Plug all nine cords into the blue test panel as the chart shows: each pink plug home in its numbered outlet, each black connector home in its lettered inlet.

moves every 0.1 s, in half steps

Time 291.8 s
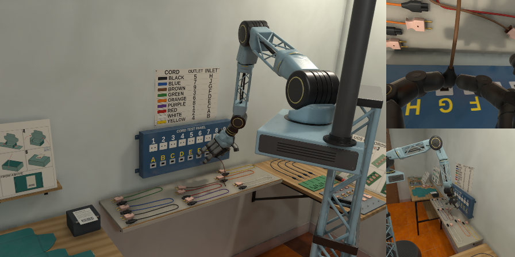C517 R540682711462588529424488436015t500479659i530594676m500517659r470603674e569510656

R483518523t500511494m500483490r500505497e500524509
R492506507t500512493m500481488e498510504
Rt500514492i500501500m500479486
Rt500510494i500500501m500484490r500502498
R500500500t500506497i500498501m500489494r500499500
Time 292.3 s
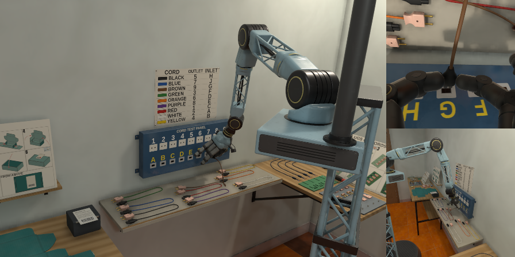C517 R538684714463588529424489436015t500479659i530594676m500517659r470607671e569513657

R498500504499498497500i500498501m500490495r500500499
R495498509498496495500i500499500r500496502
R494496511497494494500i500502499m500490494r500494503
R495496513498494492500r500493504
R495496513
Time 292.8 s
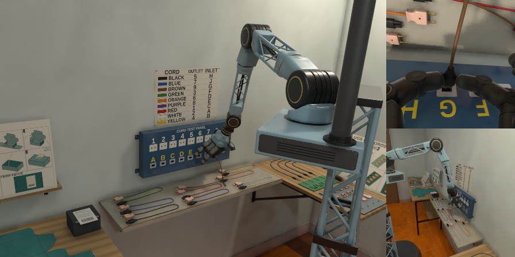C517 R537684716466590527426492433015t500479659i530593677m500517659r470601674e573513658

R493498508r500496502
R495500509
R495500509
R494500506r500498500
R494500506
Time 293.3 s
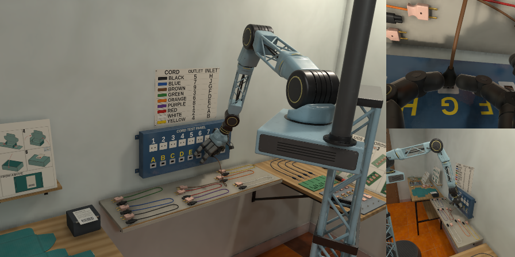C517 R535684718467590526426492433015t500479659i530594677m500517659r470596676e575513659

R496498507r500498501
R496498507
Rt500507496m500488493
Rt500509496m500485492
R497500505500500500500t500510495m500483491
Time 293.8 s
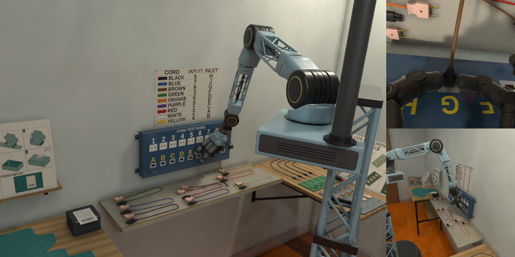C517 R535684719467591526426492433015t500479658i530594677m500517659r470595677e576514659

Rt500511494m500481489
Rt500513493m500480488
Rm500479487
hold
hold
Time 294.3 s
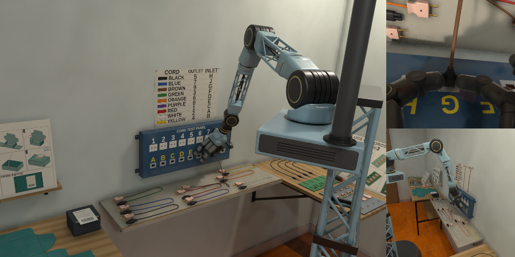C517 R535684719467591526426492433015t500479658i530594677m500517659r470595677e577514659

hold
hold
hold
R497500501500498500500t500512493m500481488
R496500500500496500500t500510495m500484491
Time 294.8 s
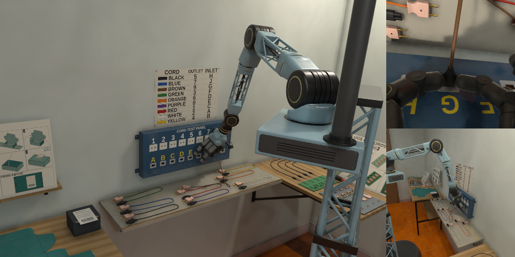C517 R535684719467591526427493432015t500479658i530594677m500517659r470595677e577514660

R495500497500496500500t500508495m500486492
R495500497500496500500t500507496m500487493
R494500499500496500500m500489494
R492498502t500506497
R491498504m500490495
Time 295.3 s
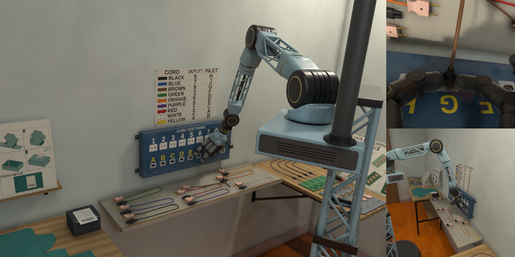C517 R534684719466591525429493430015t500479658i530594677m500517659r470595677e578514660

R490500506m500491495
R489500508
R489500508t500505498
R490500506
hold
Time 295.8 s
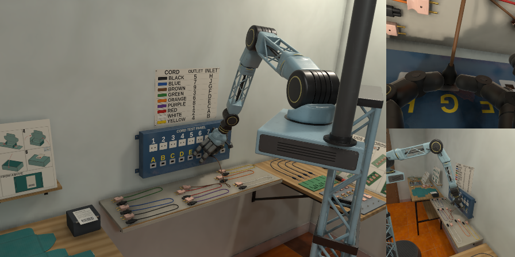C517 R534684720466591525429493430015t500478658i530594677m500517659r470595677e579515660

Rm500491495
hold
Rt500504498m500493496
Rt500501500m500498499
Rt500499500m500501500
hold
Rt500499500m500501500
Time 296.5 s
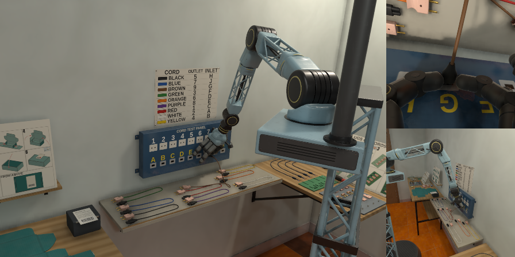C517 R533684720466591525430492429016t500478658i530594677m500517659r470595677e579515660

Rt500498500m500502500
hold
Rm500501500r500501500
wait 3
R495500497502506501500
R496502491504510502500r500500499e489496496
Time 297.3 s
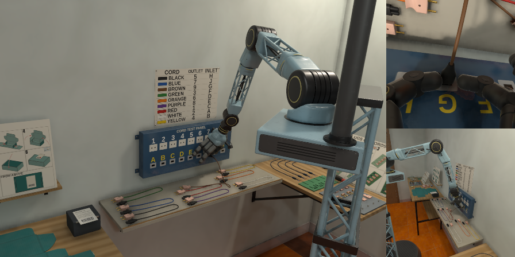C517 R533684720465590526429492430020t500476658i530594677m500519659r470595677e579515660

R501504489504510500500e481496494
R507508488505510498500e465496490
R508512482507512499500e431496480
R510508482509512500500e408498472
R507500492507508499500i500506497r500505498e435496478
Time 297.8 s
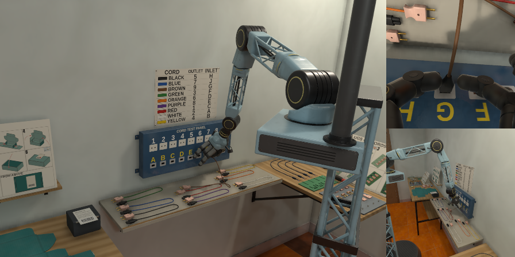C517 R535686716467588534423496436020t500476658i530594677m500519659r470595676e567514657

R504498497503504499500i500510495r500509496e472498489
Rt500501500i500519489m500501501r500519490e490500497
Rt500504499i500527482m500499501r500526483
Rt500506499m500496501
R498500499i500513490
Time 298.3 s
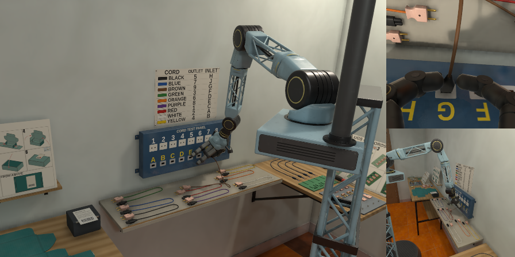C517 R535686716468588535422497437015t500479658i530623659m500517660r470622660e564514656

Rt500504500m500495500
Rt500498500m500495500
Rm500495500
Rt500502499i500499501m500496498r500501499
Rt500509496i500494505m500489493r500498502
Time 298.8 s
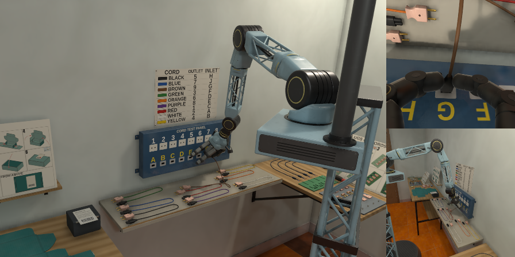C517 R535686716468588535422497437010t500479658i530624657m500513660r470623659e563514656

Rt500514493i500493506m500482488r500494505
Rt500514492i500493506m500480486r500491507
Rt500516492i500492506m500478486r500490507
Ri500492506r500493505
Ri500492506
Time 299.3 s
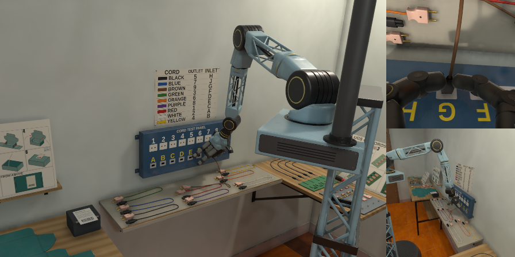C517 R536686716468588535422497438007t500482658i530613667m500512659r470607671e563514656

Ri500492505r500501499
Ri500492505
R495496504
R494496506i500493504r500504498
R492496510
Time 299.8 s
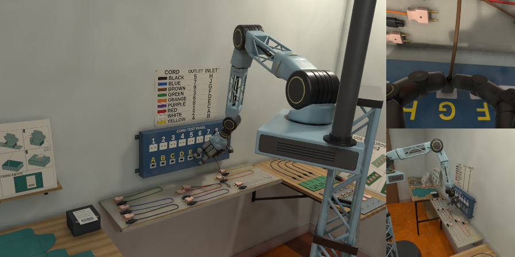C517 R536685716468588535422497438006t500482658i530603673m500512659r470605672e563514656

R490498510
R488498514
R484498516t500514491i500498501m500480487r500499500
R482498520
R485498519i500498501r500498501
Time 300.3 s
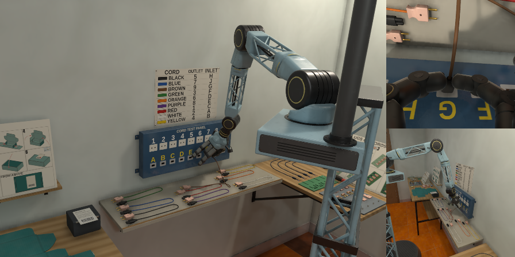C517 R535685717469588534422497438006t500482658i530599675m500512659r470606671e564514656

R483498518r500495503
R484498516
R488498514
R490498510
hold
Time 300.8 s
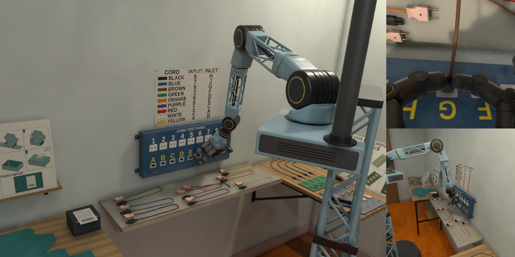C517 R535685717468588535422497438006t500482658i530598675m500512659r470601674e564514656

R490498510
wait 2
R491498509t500509495m500486492
R493498505t500502499m500496499
Rt500499500m500501500
hold
Rt500499500
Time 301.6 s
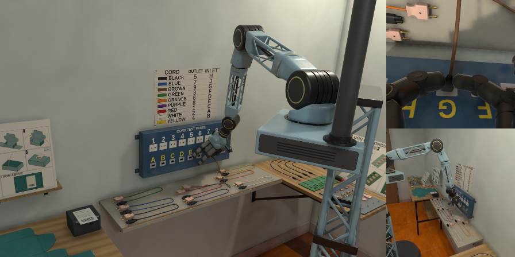C517 R535685717468588535422497438009t500481658i530598675m500513659r470601674e564514656

R497496501t500499500m500502500
R502478492t500496499m500504500
R510458482t500493500i500511494m500509500r500510494
R525450463t500491499i500516490m500511500r500513491
R537452445500498500500t500495500i500520487r500513491
